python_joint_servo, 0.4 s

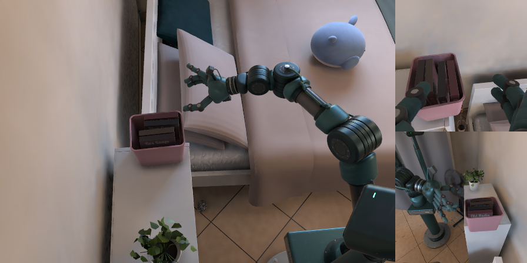R joints -29 28 75 -48 16 78, 533 556 266, 16 90 -40, 99 -16 3, 90, tips 0 -55 144, 35 100 131, 12 53 147, -12 53 146, -35 102 129. Camera -222 589 1241, 53 -4 -85, -9 -100 0
arm.servo_j([-0.504, 0.481, 1.301, -0.839, 0.276, 1.366])
arm.gripper.move(0.090)
arm.move_thumb(0.000, -0.055, 0.144)
arm.move_index(0.035, 0.100, 0.131)
arm.move_middle(0.012, 0.053, 0.147)
arm.move_ring(-0.012, 0.053, 0.146)
arm.move_little(-0.035, 0.102, 0.129)

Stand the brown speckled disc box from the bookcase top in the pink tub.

finish()
